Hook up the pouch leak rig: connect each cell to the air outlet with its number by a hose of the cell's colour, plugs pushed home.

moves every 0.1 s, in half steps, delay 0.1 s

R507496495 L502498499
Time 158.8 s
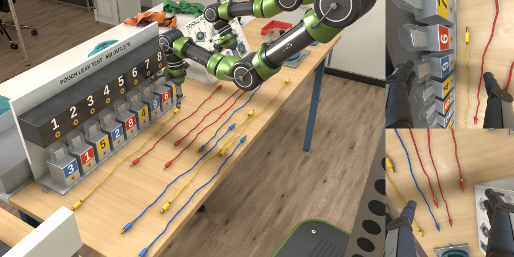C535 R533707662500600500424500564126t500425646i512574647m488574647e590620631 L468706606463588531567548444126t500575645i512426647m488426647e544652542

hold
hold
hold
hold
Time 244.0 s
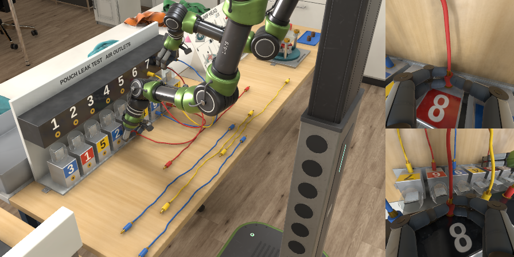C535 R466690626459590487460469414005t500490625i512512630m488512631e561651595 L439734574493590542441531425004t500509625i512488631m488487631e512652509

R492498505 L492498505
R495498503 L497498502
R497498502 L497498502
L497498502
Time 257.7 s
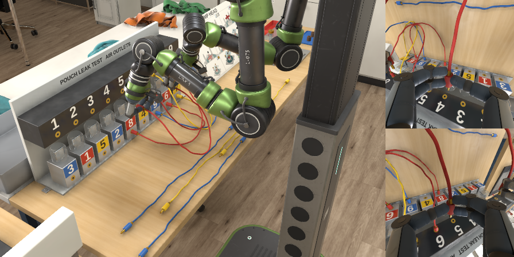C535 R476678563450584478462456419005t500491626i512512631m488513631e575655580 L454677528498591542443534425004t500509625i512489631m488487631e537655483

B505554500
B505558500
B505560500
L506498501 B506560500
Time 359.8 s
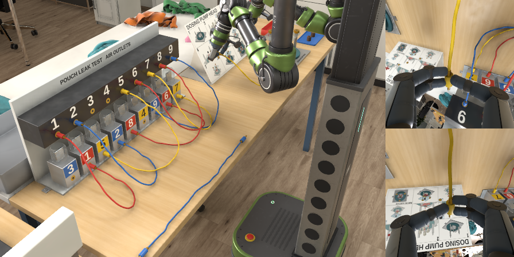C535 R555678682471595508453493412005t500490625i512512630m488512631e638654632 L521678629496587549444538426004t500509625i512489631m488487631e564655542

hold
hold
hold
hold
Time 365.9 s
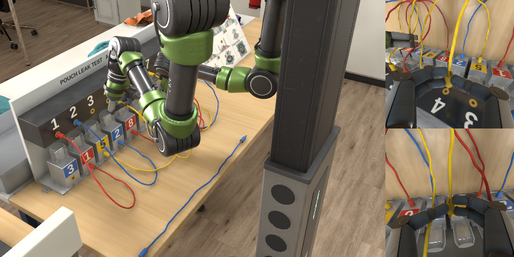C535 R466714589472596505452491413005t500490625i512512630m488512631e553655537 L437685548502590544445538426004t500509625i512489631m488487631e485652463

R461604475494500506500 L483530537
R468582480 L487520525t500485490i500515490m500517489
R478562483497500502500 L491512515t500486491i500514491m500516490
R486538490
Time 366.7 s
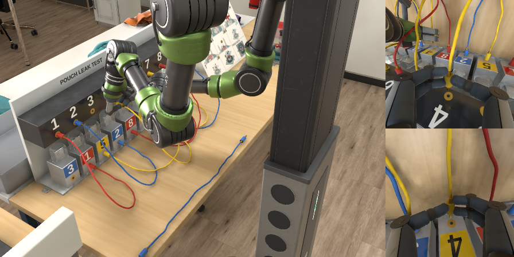C535 R458734586469595501452486414005t500490625i512512630m488512631e545655540 L433690555502590544445538426004t500509625i512489631m488487631e482650469

R495498503501498502500 L497498502
R487498506501496502500 L492498505500498500500
R479498511502494503500 L483498511501498502500
R474498514502492503500 L478500514501496502500
R473498517501492502500 L476498515
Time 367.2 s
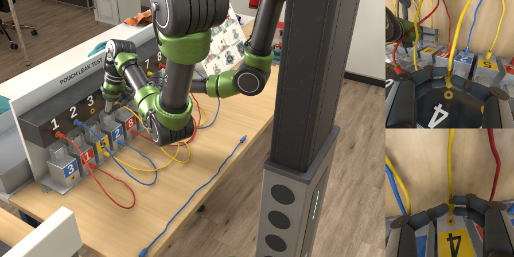C535 R457734586469595501453486413005t500490625i512512630m488512631e544654540 L432690556501590544445538425004t500509625i512489631m488487631e482650470

R473498517 L475498513
R475498513 L479498511
R480498510 L481498512
R485498507 L488498508
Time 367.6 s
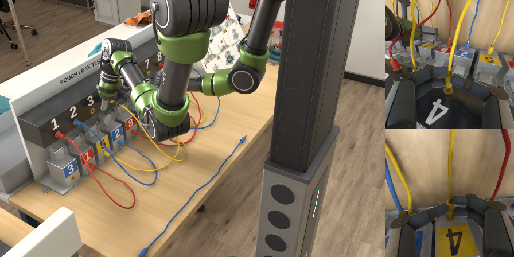C535 R452734589468595501456486411005t500490625i512512630m488512631e540654542 L428690559500590544446537425004t500509625i512489631m488487631e480649473

hold
Lt500485490i500515490m500517489
Lt500483487i500517488m500519487
Lt500481485i500519487m500521486
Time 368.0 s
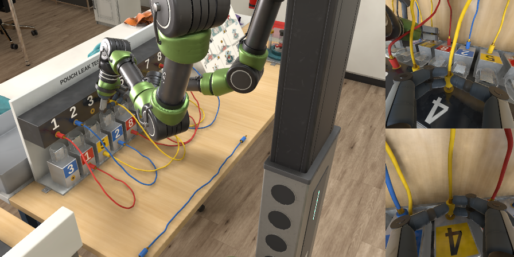C535 R451734590468595501457486411005t500490625i512512630m488512631e538653543 L427690559500590544446537425004t500509625i512489630m488487631e479648474

Lt500480484i500520486m500522485
hold
L497498502
R486498509 L490498506
R478496514 L481498512
R470496519 L474498514
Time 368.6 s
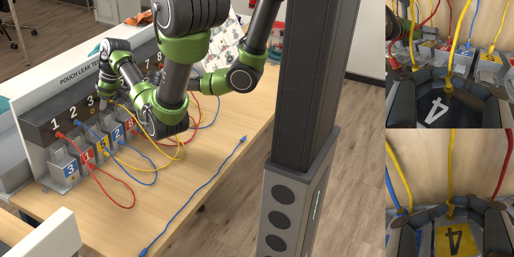C535 R451734590468595501457486411005t500490625i512512630m488512631e538653543 L427690559500590544446537425004t500509625i512489630m488487631e478648474

R468496520 L470498517
R462496522 L470498517
R460496523 L468498520
L468498520
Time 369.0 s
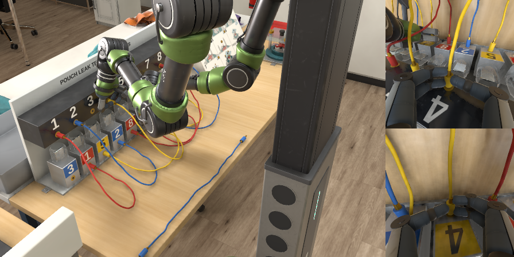C535 R449734591468595501457486411005t500490625i512512630m488513631e534652545 L425690560501590544445537425004t500509625i512489631m488487631e477647476

hold
R473496517 L481500512
R481496512 L488500508
R488498508 L493500504
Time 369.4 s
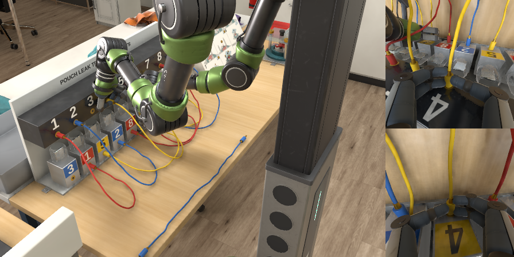C535 R449734591469595501457486411005t500491625i512512630m488513631e533652545 L425690561501590544445537425004t500509625i512489630m488487631e476646477

R493498504 L497500502
R492498503 L497500502
R492498503 L497500502
hold
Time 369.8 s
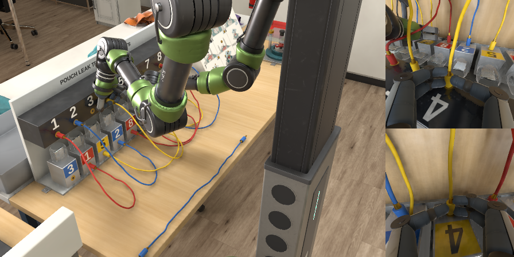C535 R449734591468595501457486411005t500490625i512512630m488512631e535653544 L425690561500590544445537425004t500509625i512489630m488487631e477647476

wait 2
R492498503t500518486i500482488m500481487 L497500502t500482487i500517488m500520487
R494498502t500507495i500492494m500491493 L498500501t500494496i500507494m500509493
R497498502t500492502i500505499m500505498 Lt500508503i500494499m500496498
R498498501t500487504i500510500m500510499 L500500500t500514504i500489500m500491499
Rt500485505i500510501m500511500 Lt500515505i500488500m500490500
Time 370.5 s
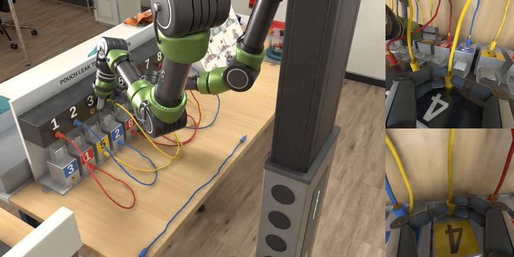C535 R449734591468595501457486411007t500489625i512513630m488513630e535653544 L424690561500590545445537425006t500510625i512488630m488487630e477647476

Rt500488504i500509501m500507501 Li500492501
Rt500492502i500503501 Lt500503501i500497500m500497500
hold
Ri500499500m500500501 Lt500499500i500501500m500501500
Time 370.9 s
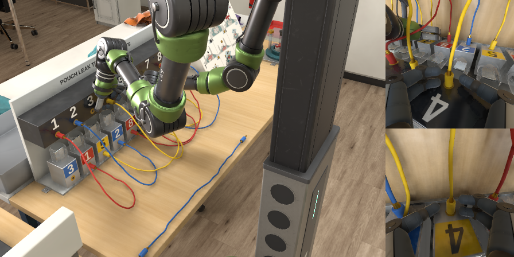C535 R449734591468595501457486411032t500474630i512524630m488522630e536653544 L424690561500590545446537425030t500524630i512477630m488477630e477647476

Rt500500501
R501496497502500499500t500502500i500499500m500499500 L500496496
R503484493507500496500 L500480481
R508464490514500491500t500503499 L499462465
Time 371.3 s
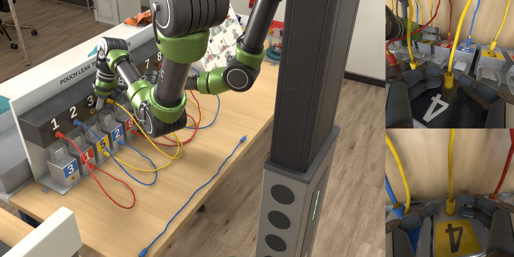C535 R449734591467595501457486411033t500472631i512523631m488523631e536653544 L424690561500590545446537425028t500524629i512478630m488478630e477647476

R519434493514500489500t500503499 L497454447
R531406500512500490500t500503499 L495454437
R542386511509500492500 L494466435
R552378519 L492478439
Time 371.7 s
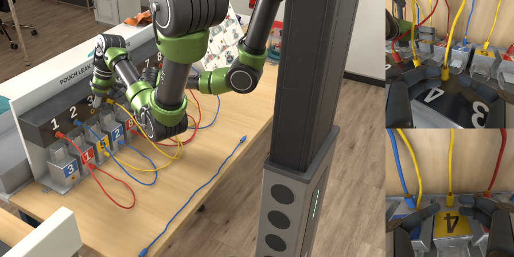C535 R451726591471595508456494410029t500476630i512522631m488522631e539654542 L424684555500589545446538425028t500523629i512478630m488478630e478649472

R553370516 L495488451
R549366509 L498492459
R544362498 L501494468
R540360491 L503494472
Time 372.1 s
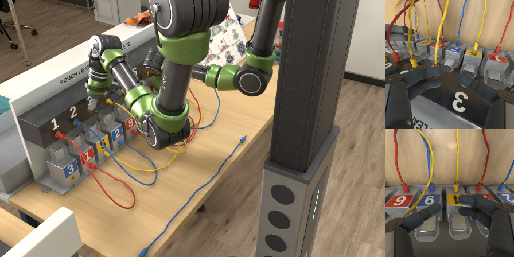C535 R459707594473596510456497410028t500477630i512522631m488522631e546655540 L423682546500589545446538425028t500523629i512478630m488478630e479650467

R539362487 L503494475
R535364485m500501500 L503494475
R532380487 L503494479
R526402488 L503496482
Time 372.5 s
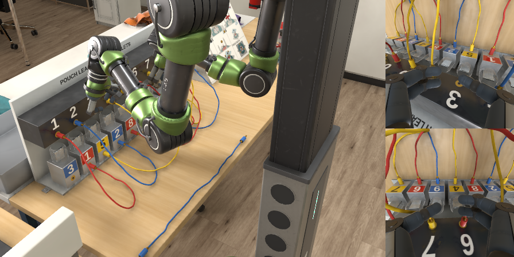C535 R464686592473596510456497410028t500477630i512522631m488521630e548655539 L423681543500589545446538425028t500523629i512478630m488478630e481651464

R517436494
hold
R503486498
hold
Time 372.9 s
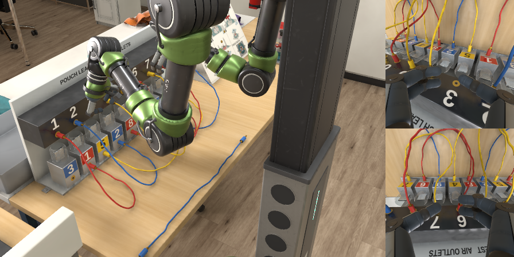C535 R467673591473596510456497410028t500477630i512522631m488522631e547655539 L423681540500590545446538425028t500523629i512478630m488478630e481652463

hold
hold
hold
hold
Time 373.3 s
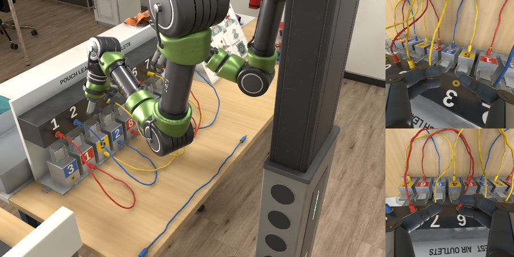C535 R467673591473596510456497410028t500477630i512522631m488522631e547655539 L423680540500590545446537425028t500523629i512478630m488478630e481652463

hold
L501498497
hold
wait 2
R513506494501510502500 L508502483498492501500
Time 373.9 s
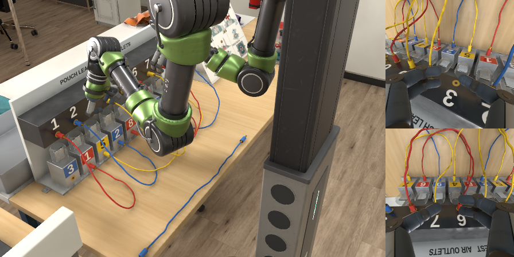C535 R467673591473596510456497410028t500477630i512522631m488522631e547655539 L423680540500590545446537425028t500523629i512478630m488478630e481652463

R525514491499520503500 L514506470498482501500
R539524487499532503500 L523512450497472502500
R549530483499538503500 L528514435498464504500
R555536482499544503500 L531518426500460507500
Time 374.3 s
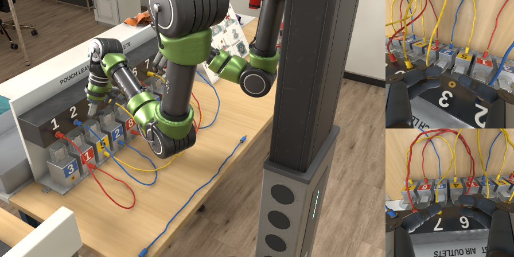C535 R469674591473596511451496413028t500477630i512522631m488522631e549655538 L424681538498590544449537422028t500523629i512478630m488478630e483653460

R559538481500548504500 L532520420504458510500
R563542479503550508500 L534522415505456511500
R567544479504550510500 L535524409506454510500
R575550476506548513500 L539530402505452508500
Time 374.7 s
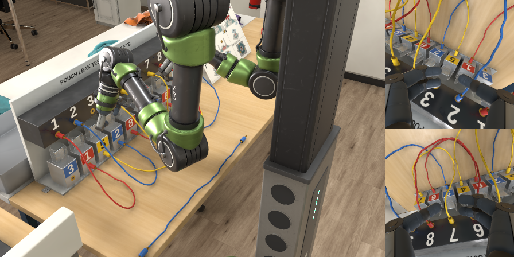C535 R479680588474595518430495429028t500477630i512522631m488522631e556655535 L429684525483589542468536412028t500523629i512478630m488478630e491655450

R579552476506546513500 L542538395505452504500
R585556474504546514500 L545546391504450502500
R587556473501546513500 L545550388502450499500
R587558473500548514500 L544554387499448498500
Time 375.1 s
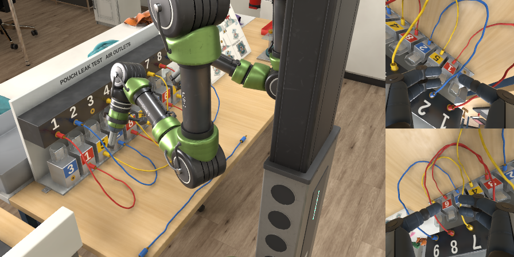C535 R490688585474593527415491449028t500477630i512522631m488522631e569654531 L434690510470587539490538408028t500523629i512478630m488478630e501655436

R585556474499548513500 L544554387497448495500
R584556475496548512500 L543554389497450495500
R581556475495548510500 L543552392496450493500
R581556475494550509500 L544552394495450492500
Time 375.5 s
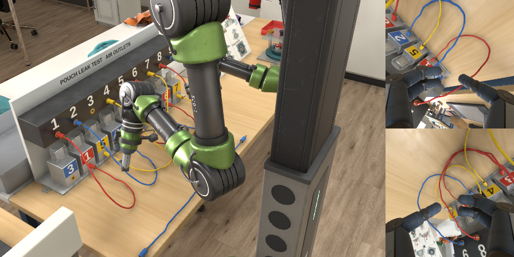C535 R503697581475591534405484472028t500477630i512522631m488522631e581651526 L441698492462588529517537409028t500523629i512478630m488478630e510652424

R581554475494550506500 L542552395493450493500
R579552476493550504500 L542552395492450491500
R578552477494550502500 L541552396490450492500
R578554477493550500500 L541552396489450490500
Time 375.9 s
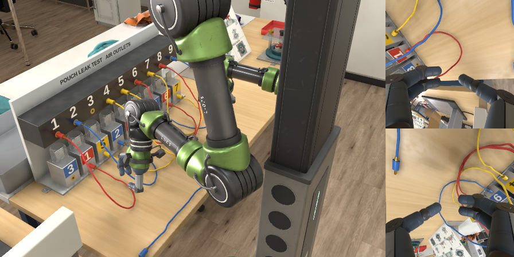C535 R516706577480591537402479499028t500477630i512522631m488522631e588648521 L447706475459590515542533415028t500523629i512478630m488478630e519649417

R579556476492550498500 L541552396486452490500
R579554476492550495500 L542552395485452488500
R578556474491548494500 L542554395483454487500
R577558475492548491500 L541556396483454487500
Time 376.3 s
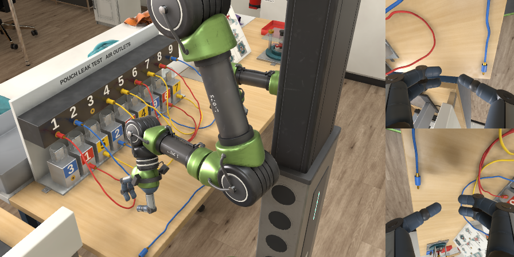C535 R528715574491592537405480526028t500477630i512522631m488522631e591646516 L453715459462593499564526428028t500523629i512478630m488478630e527646415

R573562477493544493500 L538560403485458488500
R558568482494534494500 L531566421489466490500
R542568488496524498500 L522568446492478495500
R523552492 L512552471496488498500
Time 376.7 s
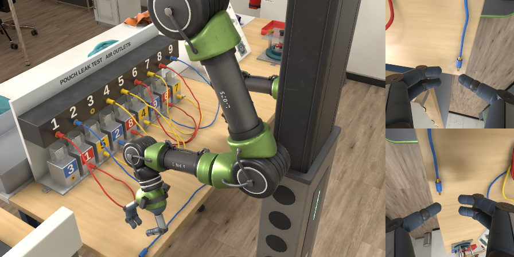C535 R540724570503594535414485548028t500477630i512522631m488522631e590645511 L459724443470594484580516443028t500523629i512478630m488478630e534645421

hold
hold
R500504500
hold
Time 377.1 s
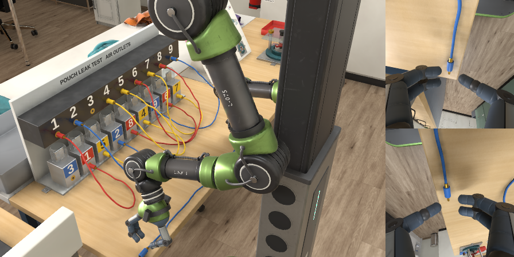C535 R543731569505594534416486553028t500477630i512522631m488522631e589645510 L461731439472594481583514447028t500523629i512478630m488478630e534645424

hold
L500500500
hold
hold
R498500501 L498502501
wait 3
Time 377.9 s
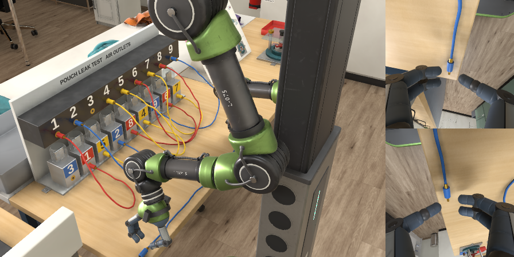C535 R543731569505594534416486553028t500477630i512522631m488522631e588646510 L461731439472594481584514447028t500523629i512478630m488478630e534646424

R497514499 L493516500
R493530497499502498500 L486530500
R493540497 L485540498
R494542499 L488540500500502500500
R497536499 L496536500
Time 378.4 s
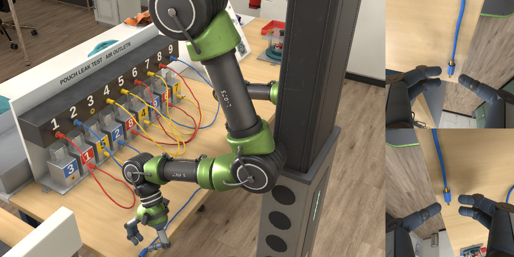C535 R542733569506594533417486553028t500477630i512522631m488522631e587647511 L460733439472594481584514447028t500523629i512478630m488478630e532647426

R500530500 L498530501
R500520500 L500520500
hold
hold
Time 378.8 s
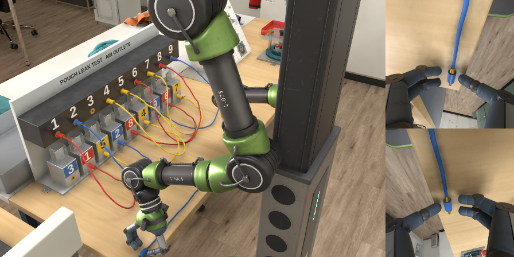C535 R542739569506594533417487554028t500477630i512522631m488522631e586648513 L459739440472594481583514446028t500523629i512478630m488478630e530648427

hold
hold
Rt500504501i500495500m500495500 L500502500t500496501i500504501m500504501
R500504500 L500504500
R500506500t500504501i500495500m500495500 L500506500t500496500i500505500m500505500
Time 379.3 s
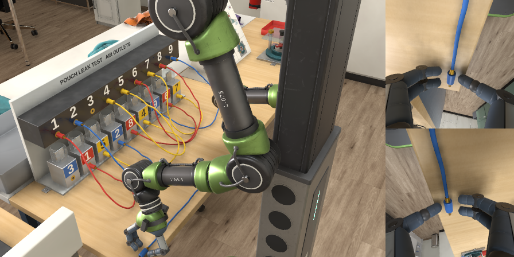C535 R542740569506594533417487554027t500478629i512522631m488522631e585648513 L459740439472594481583514446027t500523629i512478630m488478630e530648427

Rt500505500i500495500m500495500 Lt500495501i500505500m500505500
R498506501i500495500m500495500 L498506501t500496501i500505500m500505500
Rt500504501i500495500m500495500 Lt500496501i500505500m500505500
Rt500504501i500495500m500495500 Lt500496501i500505500m500505500
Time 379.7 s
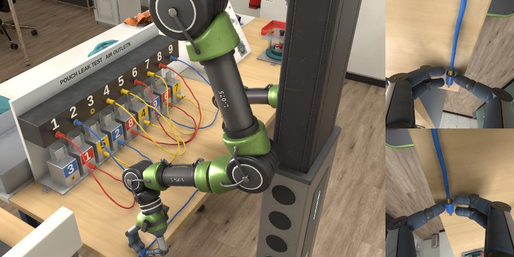C535 R542740568506594533417487554013t500485628i512515631m488515631e585648513 L459740439472594481583514446013t500515629i512485631m488485631e530648427

Rt500499501i500499500m500495500 Lt500501501i500505500m500505500
Rt500504498i500496498m500496498 Lt500497498i500504498m500504498
Rt500514490i500488493m500489493 Lt500486490i500511493m500511492
Rt500522481i500482488m500482487 Lt500478481i500517488m500518487
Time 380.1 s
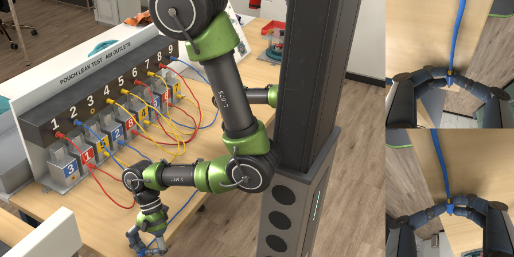C535 R542740569506594533417487554009t500486629i512513631m488512631e585648513 L459740439472594481583514446008t500514629i512488631m488488631e530648427

Rt500523480i500481487m500480485 Lt500477481i500519488m500520486
Rt500521483i500480487m500479485 Li500520487
hold
hold
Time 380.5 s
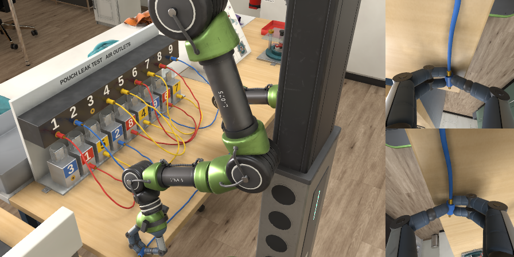C535 R542740569506594533417486554005t500490625i512512630m488512631e585648513 L459740439472594481583514446005t500510625i512489630m488488631e530648427

R500476500500498500500 L500474500
R500446500 L500446500500502500500
R499410498500492500500t500519485i500481488m500480486 L500410500500508500500t500481486i500519488
R497384495499484503500t500517489i500483490m500482489 L502386499502514499500t500483489i500516490m500517489
R494372487502474506500t500516490i500484491m500484490 L502372499503524501500t500485491i500514491m500515490
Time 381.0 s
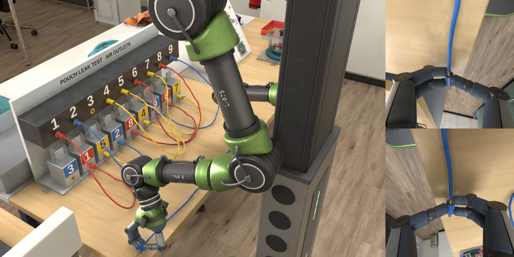C535 R542734569505594533416486553005t500490625i512512630m488512631e587647512 L458734440472594482582514445005t500510625i512489630m488488631e532647426

R490368480505464511500t500518487i500482489m500482488 L501368502504532502500t500483489i500516490m500517489
R481378474507458515500t500520484i500480487m500480486 L498378504505538504500t500481486i500518488m500519487
R473392469506454517500t500521483m500479485 L495390508505540504500t500479483i500520486m500521485
R462408467507452519500 L490406511504540502500
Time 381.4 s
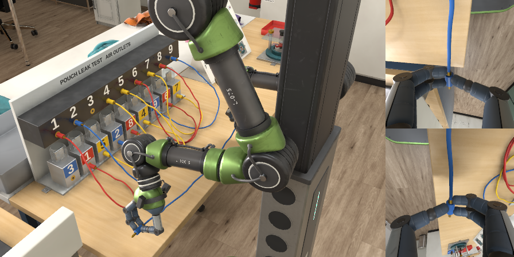C535 R540715566496594534409482538005t500490626i512512630m488512631e598641509 L459715440469594488573516434005t500510625i512489630m488488631e539643422

R456418464506450520500 L486418516504540502500t500480485i500519487m500520486
R452424462506452520500 L485426517503540501500t500483488i500516489m500518488
R451428460506452520500t500518486i500482488m500481487 L483428518503540501500t500485491i500514491m500516490
R451430460505452518500t500515490i500484491m500483490 L483430518503540501500
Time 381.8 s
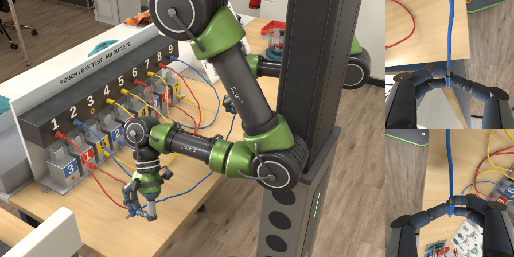C535 R533701561477591534405471513005t500490626i512512630m488512631e611636518 L457701442466594498557519420005t500510625i512489630m488488631e543640420

R449432461505452518500i500485491m500484490 L481430519503540501500
R445436462505452518500 L478436521503540501500
R436444463505452518500 L471442525504540500500
R418456464505450516500 L458456534504542500500
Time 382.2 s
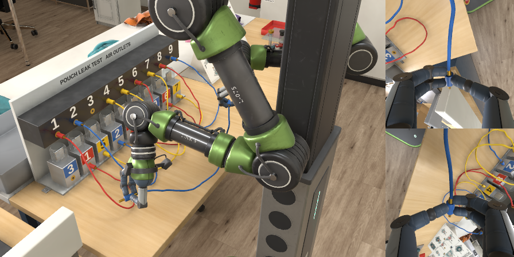C535 R525690555460587529408462488005t500490626i512512630m488512631e617632533 L454690445466594506539520410005t500510626i512488630m488488631e543640419

R399468467508450512500 L442470544506544501500
R380478467509450506500 L429480552506546501500
R370484467509450504500 L421488558506546501500
R363486466510450501500 L415490561506548501500
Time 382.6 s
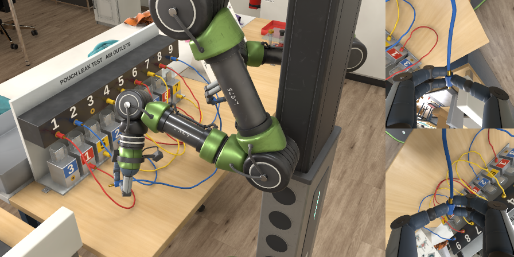C535 R511684549448583519418457463005t500490626i512512630m488512631e611637542 L447684452469594516517522404005t500510626i512488630m488488631e537644423

R360488466511450498500 L415490564507550503500
R357486465510450496500 L415488564507550503500
R356486464508452495500 L415488564507550503500
R357486465507454493500 L414488566506550501500
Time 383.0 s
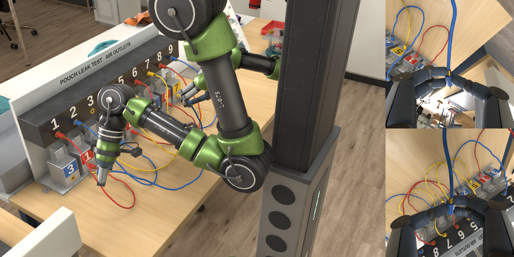C535 R489682544444583509431460440005t500490626i512512630m488512631e591648541 L434682462474593527491525404005t500510626i512488630m488488631e525650429

R357486465506456491500 L413488565506550501500
R355484466505456490500 L414488566507550503500
R355484466502458489500 L413488565507550503500
R355486469500460486500 L416496565507550503500
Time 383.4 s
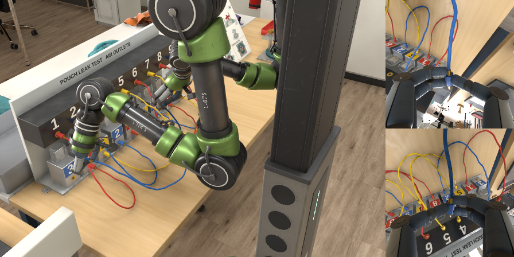C535 R467680538447585498446465424005t500490626i512512630m488512631e567655537 L421681472482592536466528410005t500510626i512488630m488488631e511654436

R359488471499464484500 L418512561505546504500t500485490i500515491
R378498483499474487500t500516489i500484490m500483489 L435550551504534502500t500484489i500516490m500517489
R400506495498484489500t500518487i500482489m500481488 L452590536503522501500t500482486i500518488m500519487
R421516505t500520484i500480487m500479486 L468622525t500480484i500520487m500521486
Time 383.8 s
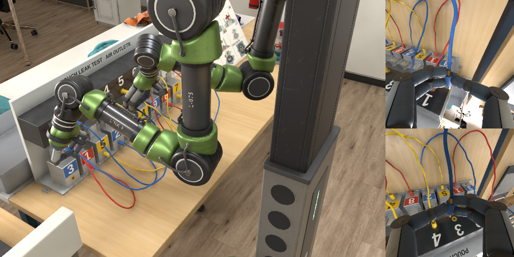C535 R445679533456589489459469414005t500490626i512512630m488512631e542654534 L408683482491591541444530422005t500510626i512489630m488488631e498655442

R432520512t500521483i500479486m500479485 L479636518501504502500t500479483i500520486m500522485
R441524516t500520484i500480487m500479486 L489642524
R446528515t500517488i500483489m500482488 L496640535
R451534517t500515490i500485491m500484490 L505634553
